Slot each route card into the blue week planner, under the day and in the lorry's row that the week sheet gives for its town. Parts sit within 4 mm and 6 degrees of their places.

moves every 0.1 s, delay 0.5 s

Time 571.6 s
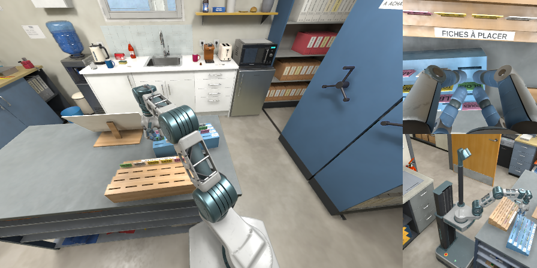C544 R434638383500600501418500558022t500480658i520500657m500520657r480500657e480567328

R461511467499501501500
R466512471
R477513480500501500500
R487511489
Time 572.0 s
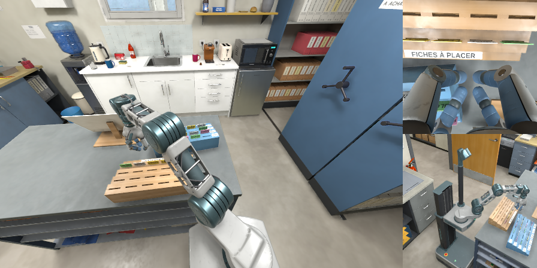C544 R416642368500600501420500560022t500480658i520500657m500520657r480500657e470570321

R495507496
hold
hold
hold
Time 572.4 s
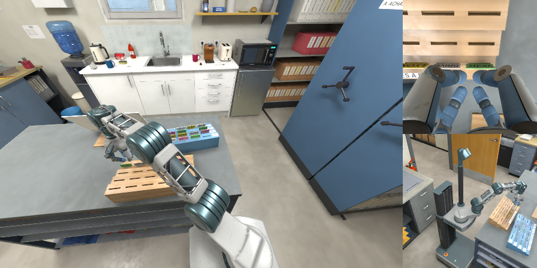C544 R401646355500600500421500561022t500480658i520500657m500520657r480500657e461575316

R501505501
R501510501
R500514500
R500514500e497501497
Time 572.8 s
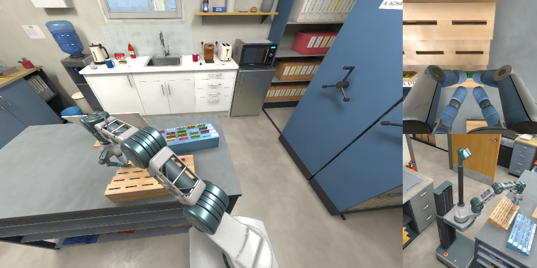C544 R398649353500600500421500561022t500480658i520500657m500520657r480500657e459576316

R500509500e495501493
Re494501490
Re494502488
Re494504488
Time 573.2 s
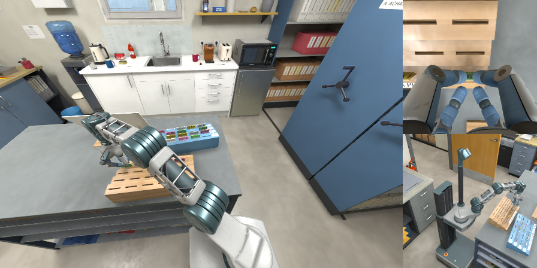C544 R399652354500600500421500561022t500480658i520500657m500520657r480500657e459577316

Re494507488
Re493510489
Re494512489
Re495513489
